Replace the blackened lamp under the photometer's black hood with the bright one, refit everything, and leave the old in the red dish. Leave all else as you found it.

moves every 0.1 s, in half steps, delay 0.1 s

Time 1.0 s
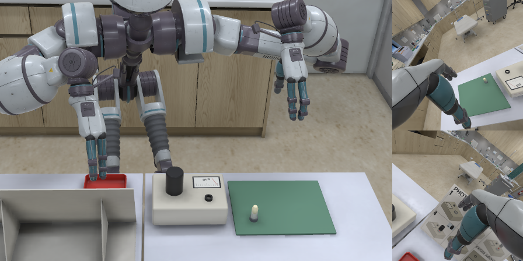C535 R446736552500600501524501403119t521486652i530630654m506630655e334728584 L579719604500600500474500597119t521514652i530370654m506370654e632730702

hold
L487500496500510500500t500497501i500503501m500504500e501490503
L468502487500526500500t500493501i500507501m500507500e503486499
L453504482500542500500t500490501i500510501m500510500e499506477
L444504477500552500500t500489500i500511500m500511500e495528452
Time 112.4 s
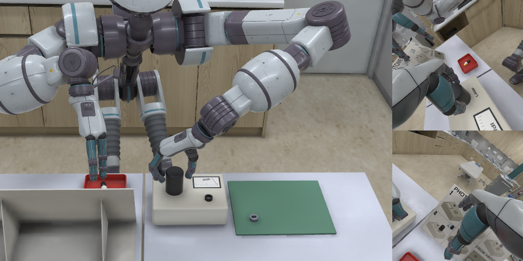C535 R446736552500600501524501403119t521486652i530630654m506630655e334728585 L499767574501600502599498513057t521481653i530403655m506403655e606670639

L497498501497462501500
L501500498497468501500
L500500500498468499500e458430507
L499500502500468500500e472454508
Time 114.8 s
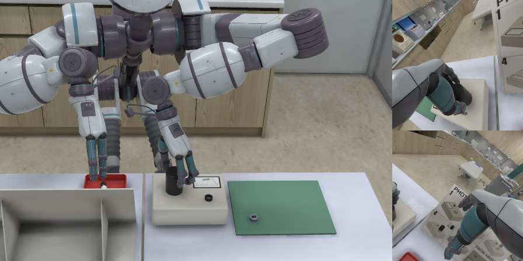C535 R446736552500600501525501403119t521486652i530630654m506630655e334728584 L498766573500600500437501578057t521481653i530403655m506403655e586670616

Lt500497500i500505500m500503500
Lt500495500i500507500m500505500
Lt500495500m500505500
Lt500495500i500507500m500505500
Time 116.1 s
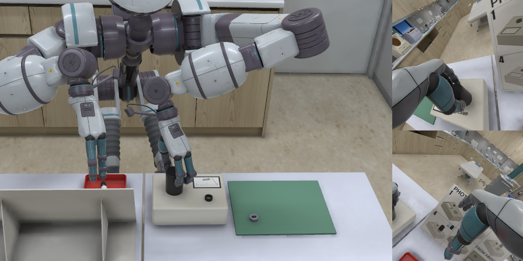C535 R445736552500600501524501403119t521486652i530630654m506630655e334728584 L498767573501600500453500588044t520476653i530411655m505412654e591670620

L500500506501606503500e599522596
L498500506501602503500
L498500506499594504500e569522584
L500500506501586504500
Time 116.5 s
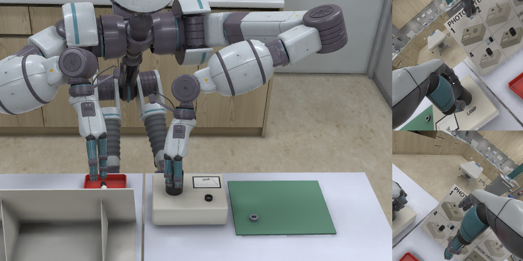C535 R446736552500600501524501403119t521486652i530630654m506630655e334728585 L498767573502600500515499599044t521475653i530411655m506411654e604673633

L500500506501576504500e525488551
L499498504503564503500
L499498504503556503500e502474520
L501498504501552503500t504483497m500508498e506500513
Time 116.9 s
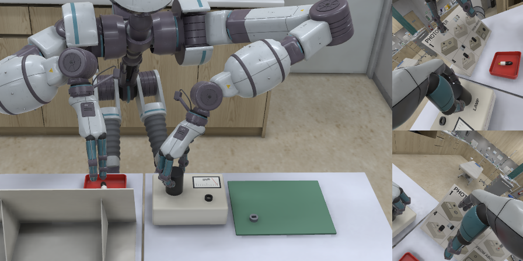C535 R446736552500600501524501403119t521486652i530630654m506630655e334728585 L498767574501600500562499578044t520475653i530411655m506411654e610672644

L501498504501552503500e517536506
L501498504502554501500e524570498
L501498504502554501500e524592491
L501498504502556501500e520602485
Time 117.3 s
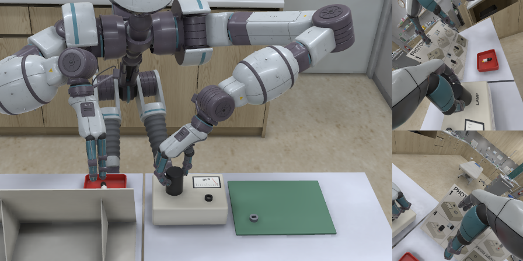C535 R446736552500600501524501403119t521486652i530630654m506630655e334728584 L498767574501600499587500550044t521475653i530410655m505411654e613678645

L501498504502558501500
L503498505502568501500
L503498505502576501500
L503498503503584499500e467536441
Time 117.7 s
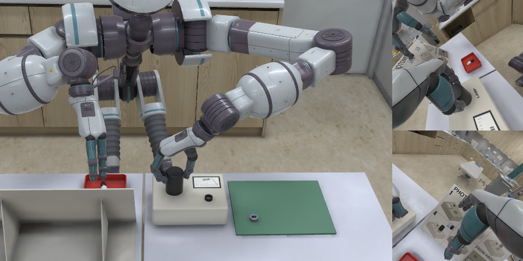C535 R446736552500600501524501403119t521486652i530630654m506630655e334728584 L499767574500600499600500500044t520475653i530410655m505411654e614698638

L503498503503596499500
L503498503503608499500e435520411
L504498501503612499500t505482497m501507498
L504498501501612496500e419504409
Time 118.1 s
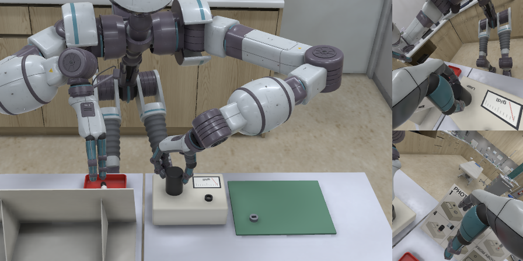C535 R446736552500600501524501403119t521486652i530630654m506630655e334728584 L499767574499600499580501440044t520476653i530411655m505411654e606703627

L504498501499612496500e416484417
L503498499499612496500e415470425
L503498499499612496500e417468434
L503498499499612496500e417428447
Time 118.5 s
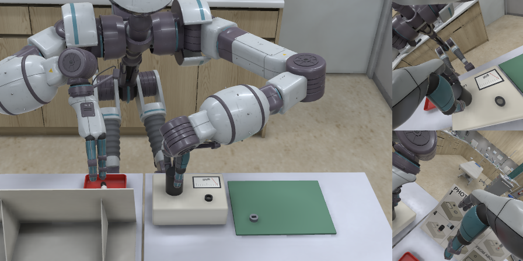C535 R446736552500600501524501403119t521486652i530630654m506630655e334728584 L499767574498600500512500401044t522476653i530411655m506412654e590702611

L503498499499612496500e417384464
L503498497499594496500m500504499e429382480
L503498497499554496500
Lt494482497
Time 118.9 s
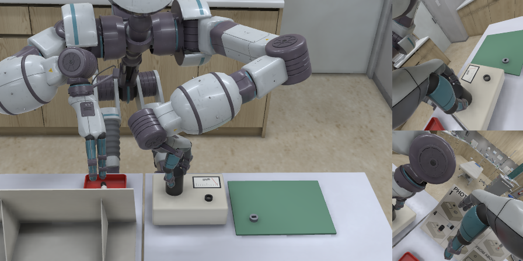C535 R446736552500600501525501403119t521486652i530630654m506630655e334728584 L499767573499600501444500417043t530476653i530412655m505413654e575684603

Lt491482497m501504499
hold
Lt494489498i500508498m501503499
L500498500t500498500i500501500m500501500
Lt501500500i500499500m500499500
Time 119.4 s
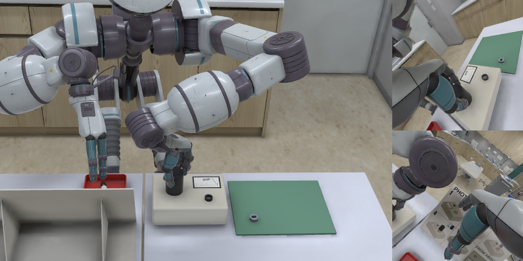C535 R446736552500600501524501403119t521486652i530630654m506630655e334728584 L499767573500600500442501418044t530476654i530412655m505413654e573681602

L500496500t501501500e497490501
L500496500i500499500m500499500
L500496500t499501500i500499500m500499500
L500490500t499504500i500496500m500496500
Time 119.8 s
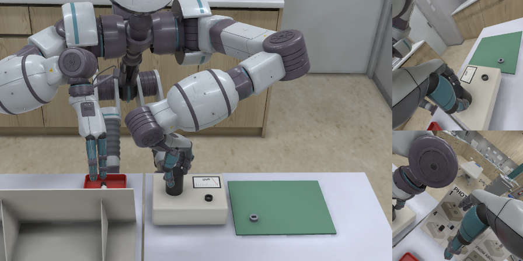C535 R446736552500600501524501403119t521486652i530630654m506630655e334727584 L499766573501600500442501419047t531478654i530410655m505411655e573680603

L500472500t495508500i500491500m501491500
L499450502t493510500i500489500m501489500e503472511
L498426506t493510500i500489500m501488500e504456518
L495412515t495510500i500489500m500489500e500452519
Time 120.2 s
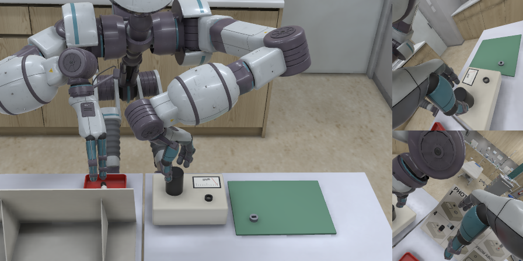C535 R446736552500600501524501403119t521486652i530630654m506630655e334728584 L499759573500600500442500419065t525486654i530400655m505401655e573677604

L490408530t497510500i500489500m500489500e501446523
L485414544t499511499i500489499m500489499e504452525
L483420551t499510499i500490499m500489499e502454524
L483434549m500493500e501460522
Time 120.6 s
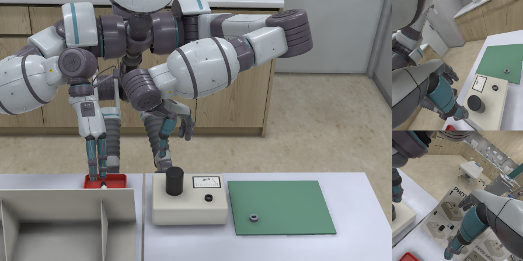C535 R446736552500600501524501403119t521486652i530630654m506630655e334728584 L497740580501600500442500419091t522498654i530387655m505387654e574667609

L487452540t500502500e503470518
L492470525502500501500e501482511
L496488511e499492504
hold
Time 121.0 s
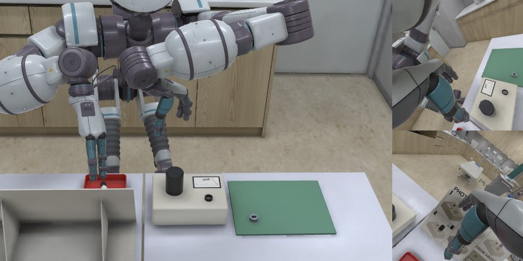C535 R446736552500600501524501403119t521486652i530630654m506630655e334728584 L495731587500600499441500419100t522502653i530382654m505382654e574660612

hold
hold
hold
hold
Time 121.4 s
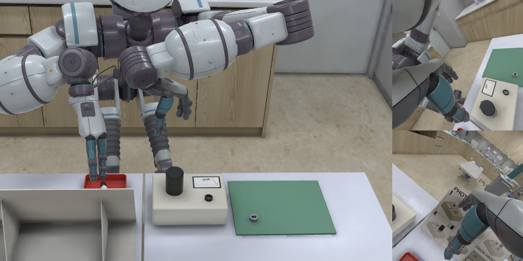C535 R446736552500600501524501403119t521486652i530630654m506630655e334728584 L495731587500600500442500419099t522502653i530382654m505382654e574660612

hold
hold
hold
hold
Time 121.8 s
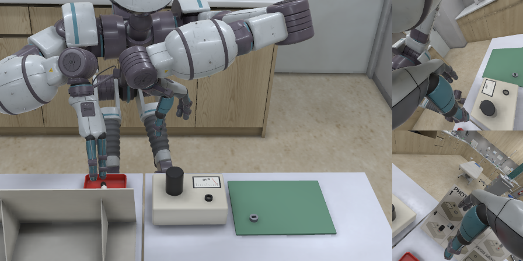C535 R446736552500600501524501403119t521486652i530630654m506630655e334728584 L495731587500600500442500419099t522502653i530382654m505382654e574660612

hold
hold
hold
hold
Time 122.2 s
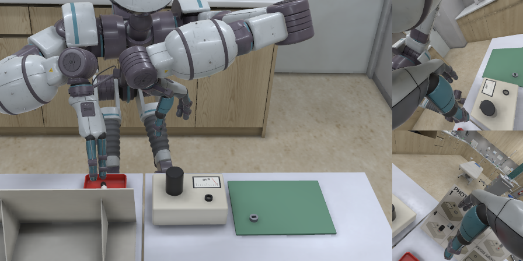C535 R446736552500600501524501403119t521486652i530630654m506630655e334728584 L495731587500600500442500419099t522502653i530382654m505382654e574660612

done
